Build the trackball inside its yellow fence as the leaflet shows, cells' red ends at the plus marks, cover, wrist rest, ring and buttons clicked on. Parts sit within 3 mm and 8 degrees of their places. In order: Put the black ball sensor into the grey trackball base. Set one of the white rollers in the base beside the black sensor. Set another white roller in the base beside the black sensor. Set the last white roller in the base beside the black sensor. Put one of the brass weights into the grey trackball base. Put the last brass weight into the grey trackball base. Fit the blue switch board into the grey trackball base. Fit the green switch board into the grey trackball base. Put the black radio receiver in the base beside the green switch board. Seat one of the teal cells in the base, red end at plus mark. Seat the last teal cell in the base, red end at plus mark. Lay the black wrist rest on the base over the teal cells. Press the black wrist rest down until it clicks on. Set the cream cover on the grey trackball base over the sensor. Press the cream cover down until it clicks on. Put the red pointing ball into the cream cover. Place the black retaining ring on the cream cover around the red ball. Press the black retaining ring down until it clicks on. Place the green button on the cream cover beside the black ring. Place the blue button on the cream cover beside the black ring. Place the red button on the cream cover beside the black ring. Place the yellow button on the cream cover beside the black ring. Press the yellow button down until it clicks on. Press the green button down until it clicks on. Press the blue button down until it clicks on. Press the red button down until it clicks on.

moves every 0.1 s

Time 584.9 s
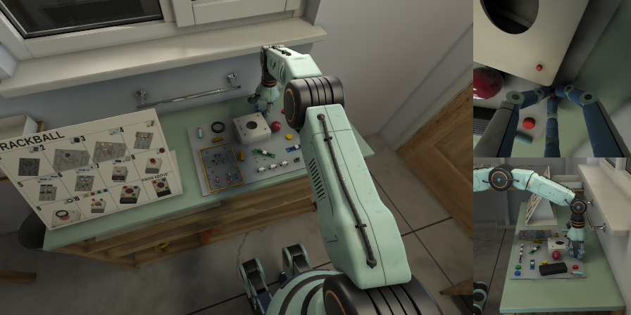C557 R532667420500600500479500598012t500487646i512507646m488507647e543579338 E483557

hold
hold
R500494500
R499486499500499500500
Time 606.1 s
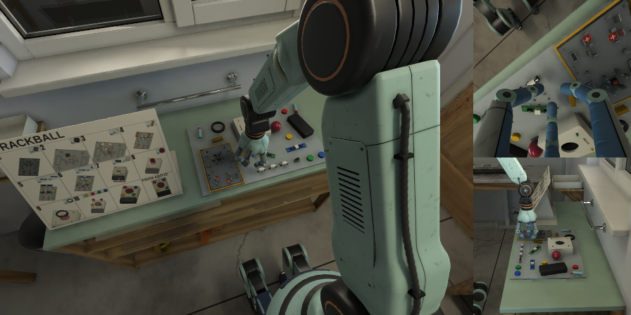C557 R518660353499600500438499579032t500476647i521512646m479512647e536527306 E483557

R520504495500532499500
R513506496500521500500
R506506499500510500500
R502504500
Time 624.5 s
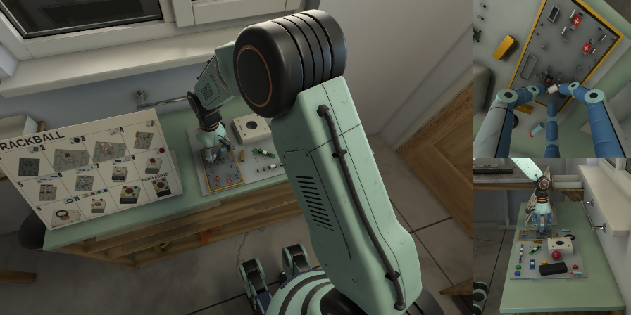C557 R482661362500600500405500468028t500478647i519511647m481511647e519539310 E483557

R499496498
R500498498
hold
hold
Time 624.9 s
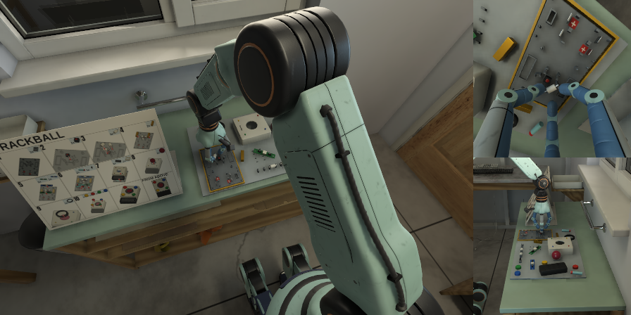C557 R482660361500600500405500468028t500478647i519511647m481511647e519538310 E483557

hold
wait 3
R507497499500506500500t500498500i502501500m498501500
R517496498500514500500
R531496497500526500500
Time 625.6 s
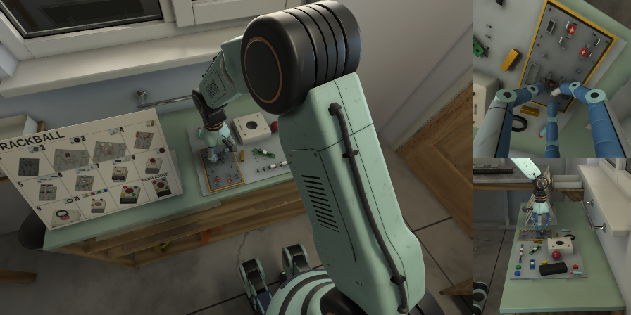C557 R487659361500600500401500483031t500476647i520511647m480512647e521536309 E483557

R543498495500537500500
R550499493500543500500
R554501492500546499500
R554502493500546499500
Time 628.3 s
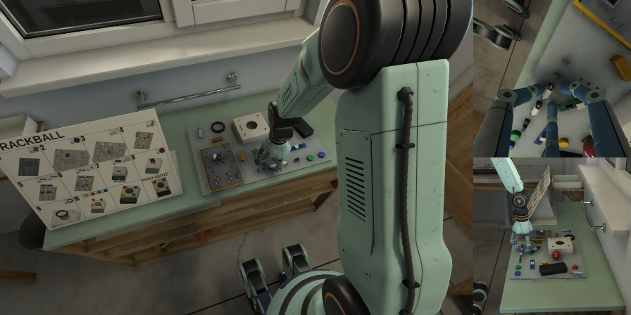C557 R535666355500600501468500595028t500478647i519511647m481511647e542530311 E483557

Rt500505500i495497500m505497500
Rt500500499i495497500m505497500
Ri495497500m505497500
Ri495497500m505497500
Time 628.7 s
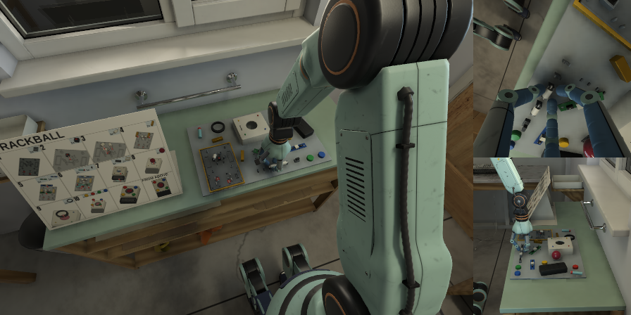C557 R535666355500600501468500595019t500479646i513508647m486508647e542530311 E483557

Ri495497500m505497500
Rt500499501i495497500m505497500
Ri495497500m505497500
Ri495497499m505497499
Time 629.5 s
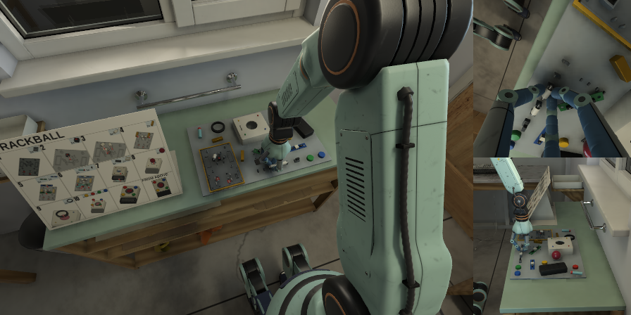C557 R535666355500600501468500595008t500479647i506503647m493503646e542530311 E483557

Rt500506498
hold
hold
R500492500
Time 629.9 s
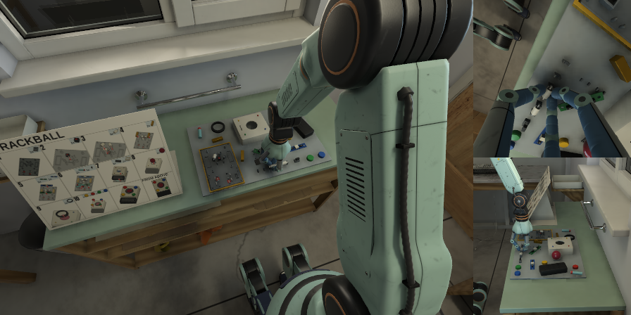C557 R535666355500600501468500595007t500480646i506504646m493504646e542530311 E483557

R499485501500501500500
R492486502500505500500
R482491504500512500500
R467494508500522500500
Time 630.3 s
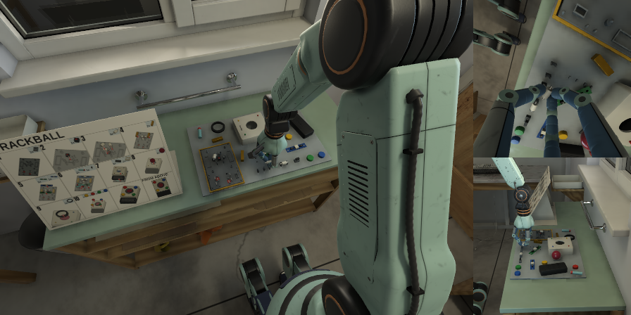C557 R529661356500600501481499598007t500480646i506504646m493504646e541527308 E483557

R454495512500531500500
R445497514500538500500
R442499514500540500500
R444499513500539500500
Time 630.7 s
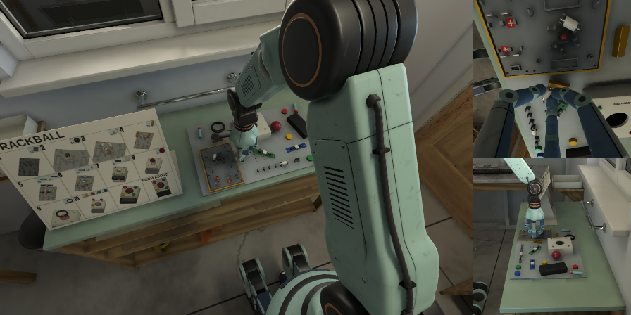C557 R508660361501600500529500596007t500480646i506504646m493504646e531531309 E483557

R448500513501536501500
R462503509501526501500
R476504506500517501500
R489504503500509500500
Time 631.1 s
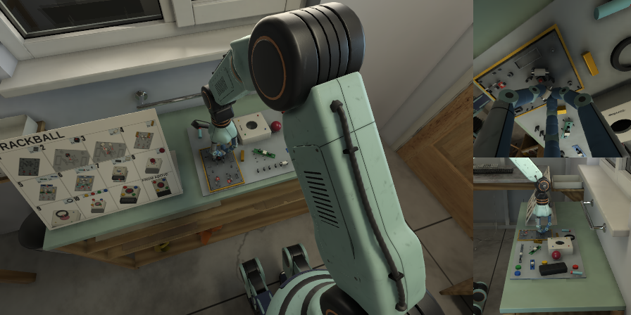C557 R490660365500600500566500575007t500480646i506504646m493504646e523538312 E483557

R497504501
R500502500501500501500
hold
hold
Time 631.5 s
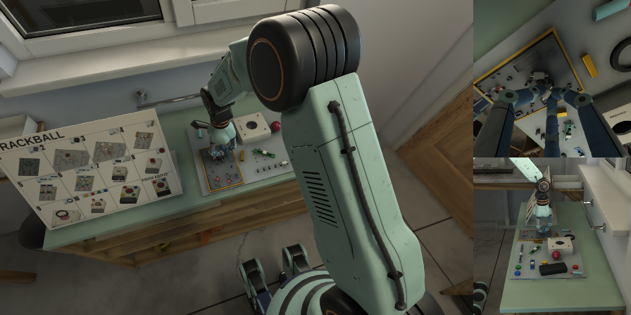C557 R490661365500600501567500574007t500480646i506504646m493504646e523538312 E483557

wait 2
R500502500500499500500
R500503500
R500503500500499500500
R501504500
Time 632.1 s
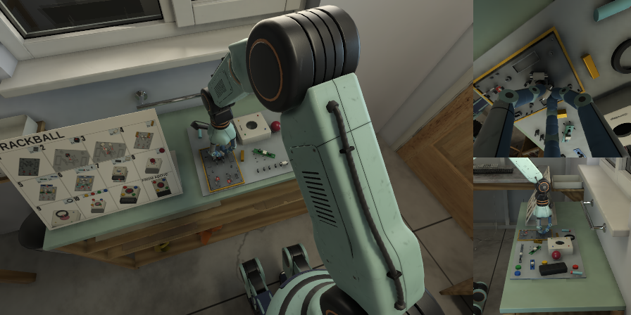C557 R490662365500600501566500575007t500480646i506504646m493504646e523539312 E483557

R501504500
R500504500
hold
hold
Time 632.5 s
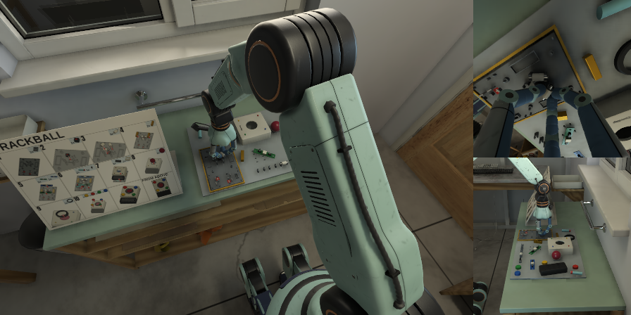C557 R490664365500600501566500575007t500480646i506504646m493504646e522540313 E483557

hold
Rt500504499i496498498m504498498
Rt500502499i503501499m498502499
Rt500499500i510506500m490506500
R500501500t500498500i513507500m488507500
Ri512506501m488506501
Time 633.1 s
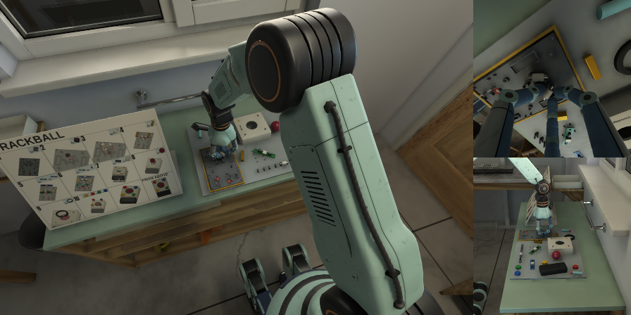C557 R490664365500600501566500575018t500480646i513508646m487508646e522540313 E483557

Ri507503501m494503501
Ri502501500
R500500500t500498501
R500496500t500497501
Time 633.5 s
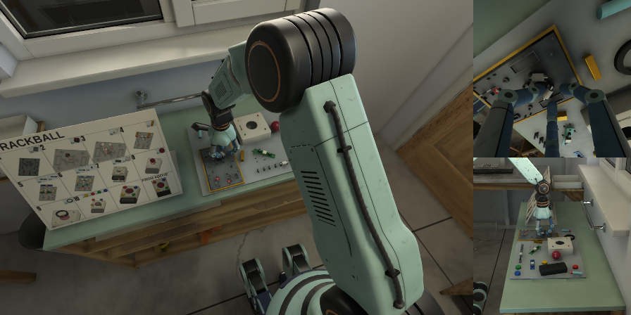C557 R490664365500600501566500575027t500479646i519511646m481511647e522540313 E483557

R500490500
R500490500t500499500
R500495500t500501500
hold
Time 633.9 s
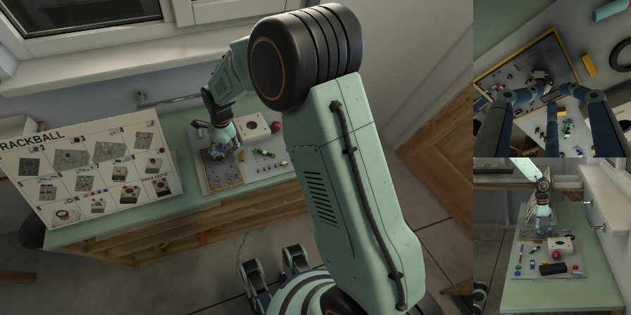C557 R490660365500600501566500575029t500477647i519511646m481511647e523538312 E483557

hold
R507496499499496500500t500498500i502501500m498501500
R517494498499491500500
R532496496500483500500
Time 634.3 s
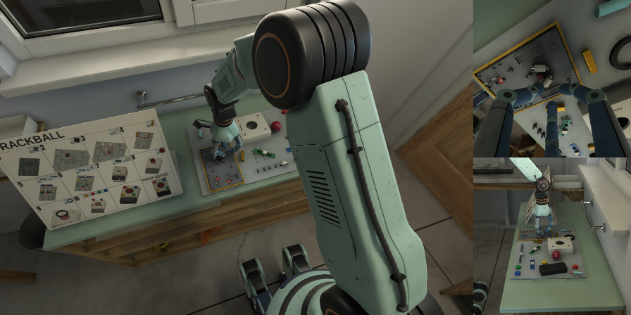C557 R494659365500600500561500579031t500476647i520511646m480512647e525536311 E483557

R545499494500476500500
R552499493500472500500
R556500492500470500500
R558502492500468500500
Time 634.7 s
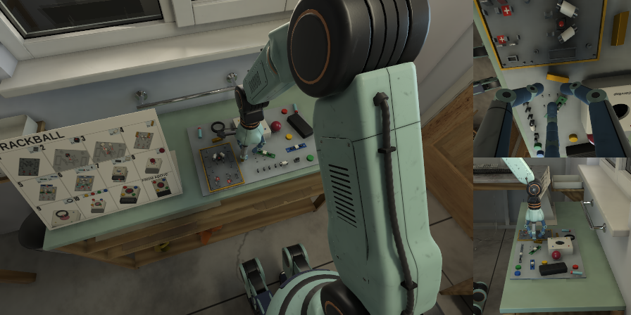C557 R516659362500600500525500597032t500476647i521512646m479512647e535530309 E483557

R556502492500469500500
R554502493500470499500
R549503493499473499500
R536505495499480499500
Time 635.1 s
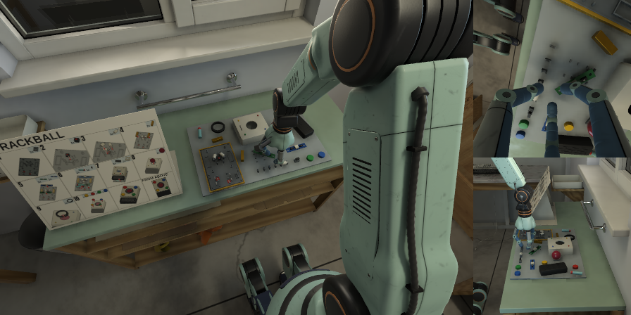C557 R537660360500600501485499599032t500476647i521512646m479512647e545527309 E483557

R523506497500487500500
R510506499500493500500
R503504500500498499500
R500502500
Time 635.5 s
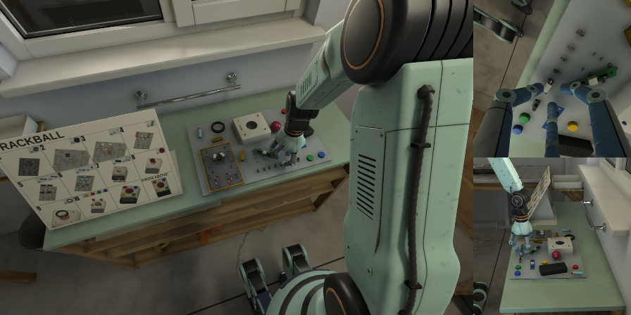C557 R546662359500600500469500595032t500476647i521512646m479512647e548528310 E483557

hold
hold
hold
hold
R500502500
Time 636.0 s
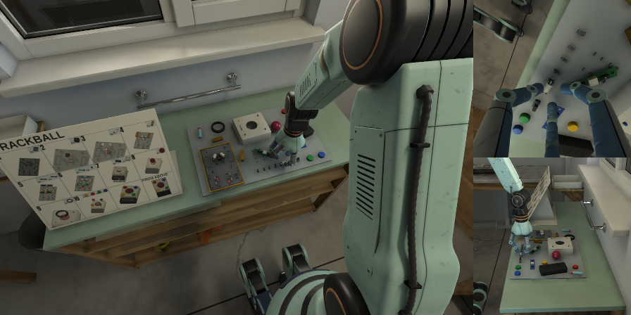C557 R546662359500600500469500595032t500476647i521512646m479512647e547528310 E483557

R500504499
R499507499
R499508500
R500507500
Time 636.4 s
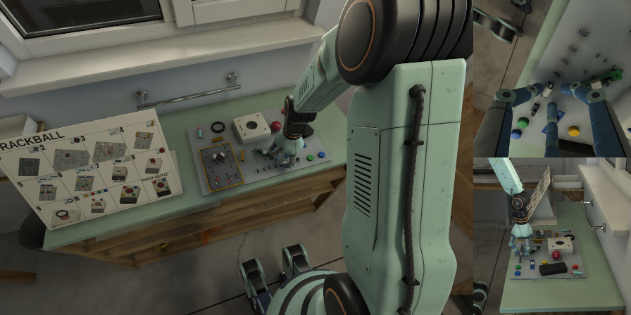C557 R545665359500600500469500595032t500476647i521512646m479512647e547530312 E483557

R500505500
R500503500
R500501500
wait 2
Rt500506500i496498500m505497500
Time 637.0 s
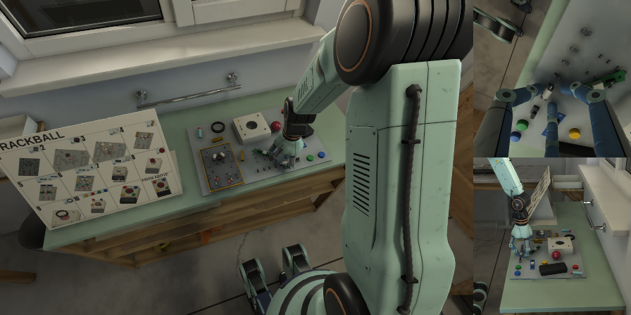C557 R545667358500600500469500595032t500476647i521512646m479512647e547530313 E483557

hold
Rt500506500
Rt500501499i496498500m505497499
Rt500500499i496498500m505497500
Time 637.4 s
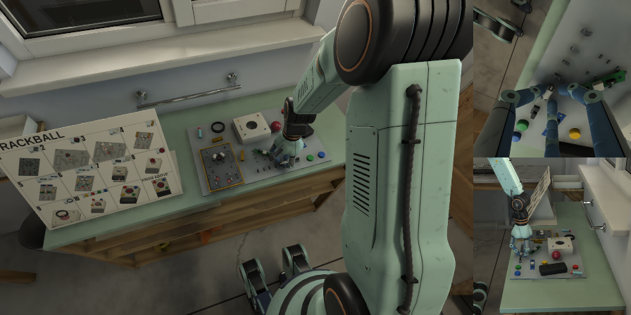C557 R545667358500600500469500595023t500480647i517510646m484509647e547530313 E483557

Ri496498500
Ri496498500m504498500
Ri496498500m505497500
Ri496497500m505497500
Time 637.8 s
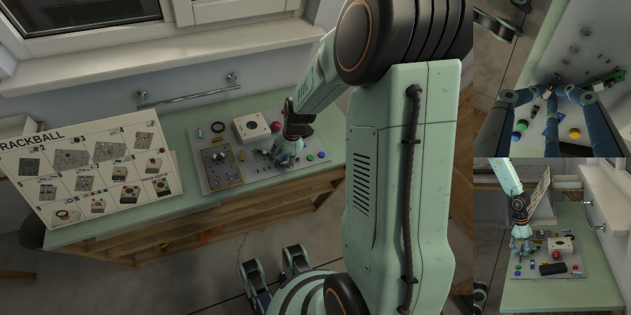C557 R545667358500600500469500595017t500479647i513508647m488507647e547530313 E483557

Ri496497500m505497500
Ri496497500m505497500
Ri495498500m505497499
Ri495497500
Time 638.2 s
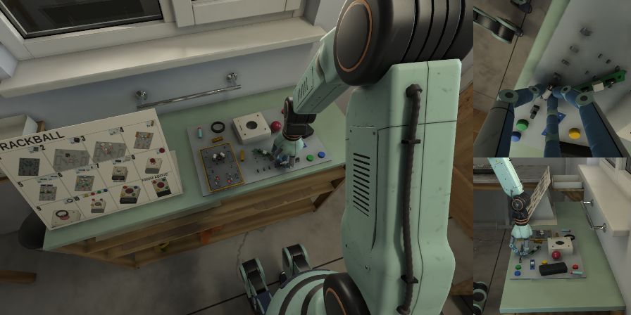C557 R545667359500600500469500595010t500479647i508505647m493504648e547530313 E483557

Rt500502500i498499499
Rt500505498i494497496m507495495
hold
Rt500506498m508495496
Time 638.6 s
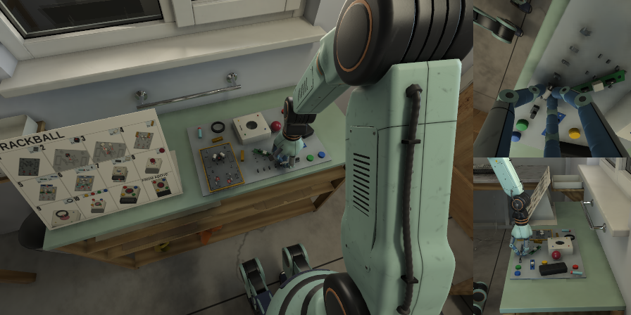C557 R545667359500600500469500595008t500479647i507504647m494504647e547530313 E483557

Ri494497497
hold
hold
hold
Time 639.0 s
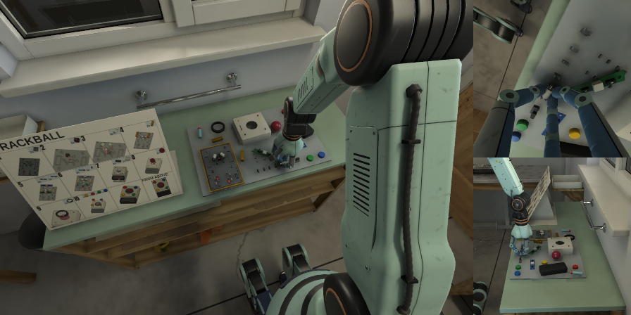C557 R545667359500600500469500595007t500480647i507504647m495504648e547530313 E483557

R500492500
R499485500500499500500
R496487499500494500500
R491492499500486500500
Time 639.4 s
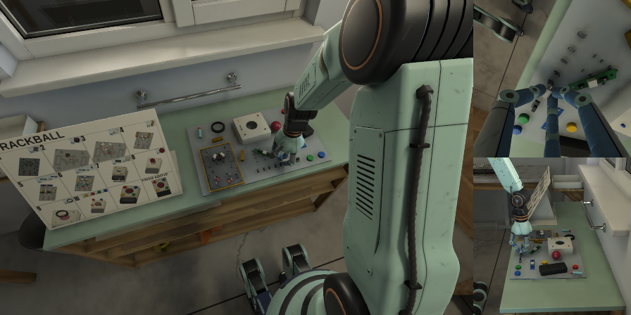C557 R545662358500600500465500594007t500480647i507504647m495504648e547528310 E483557

R483496500499473500500
R476497499499461500500
R471498498500455501500
R470498498500452501500
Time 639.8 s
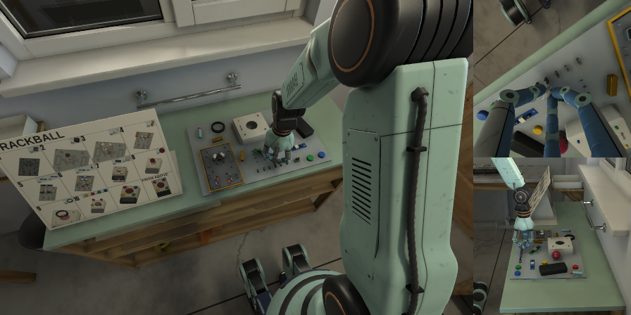C557 R535661358500600500423500563007t500480647i507504647m495504648e543527308 E483557

R469498499500451501500
R469499499500452501500
R469499498500451500500
R469499498500450500500
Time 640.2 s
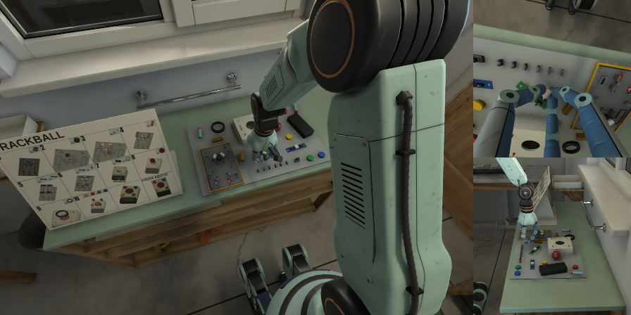C557 R521660357500600500400500494007t500480647i507504647m495504648e537528307 E483557

R469499498499451501500
R469500499499451501500
R470500498500451501500
R470500498500451501500
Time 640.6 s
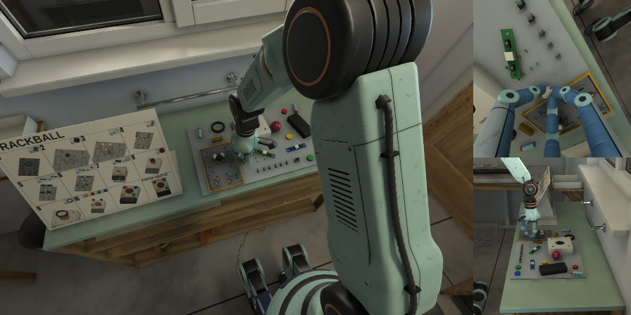C557 R508660356500600500431500428007t500480647i507504647m495504648e531529307 E483557

R469500498500451501500
R469500499500452501500
R471500498500453500500
R474501498500457500500
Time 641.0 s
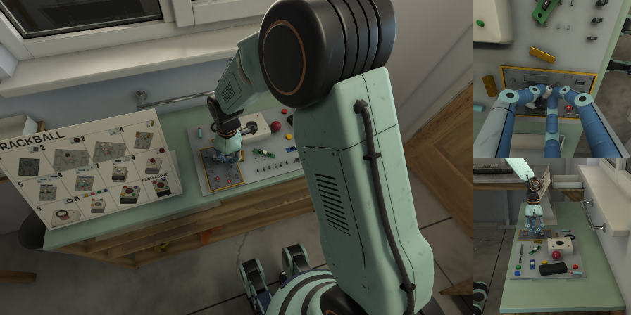C557 R494660354500600500498500400007t500480647i507504647m495504648e525532307 E483557

R480502499500469501500
R488503499500481501500
R495503500500491501500
R498503500
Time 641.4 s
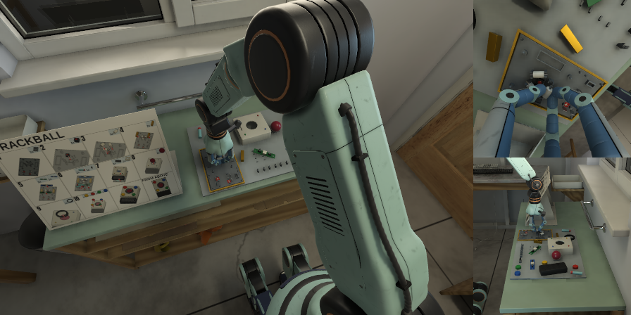C557 R488661354500600500530500405007t500480647i507504647m495504648e522534307 E483557

R500502500500500500500
hold
hold
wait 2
R501502500
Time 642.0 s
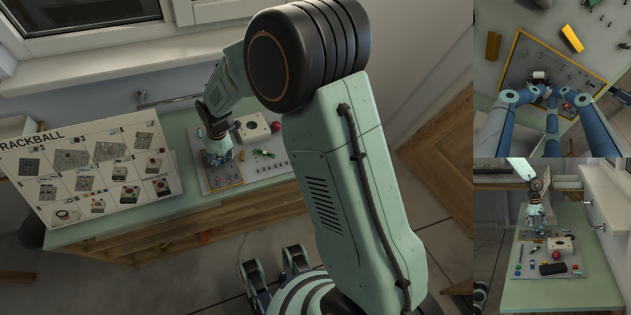C557 R488661354500600500531500405007t500480647i507504647m495504648e522534307 E483557

R501503500
R501503501
R500504501
R500504500
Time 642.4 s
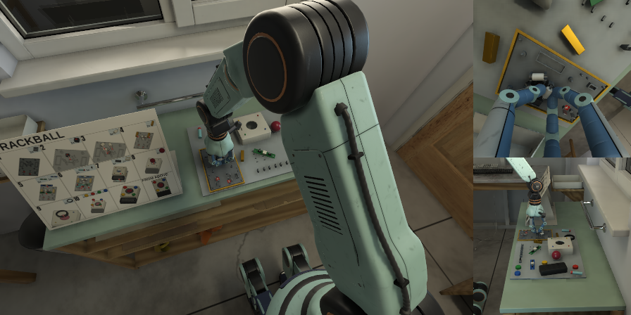C557 R488663354500600500531500405007t500480647i507504647m495504648e522535308 E483557

R500504500
hold
hold
hold
Rt500504498i495498497m505496496
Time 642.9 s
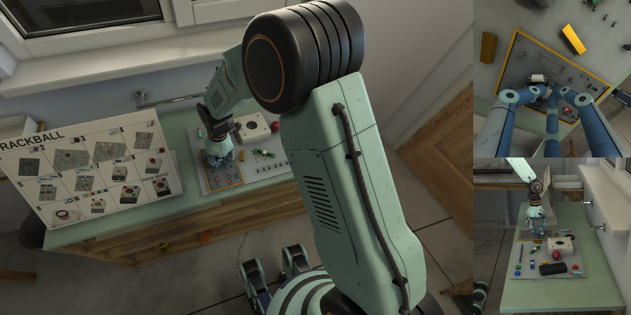C557 R488664354500600500531500405007t500480647i507504647m495504648e521535309 E483557

Rt500502499i502501499m498501498
Rt500499500i509506500m489506499
Rt500498500i512507500m487507499
Ri511506500m486507500
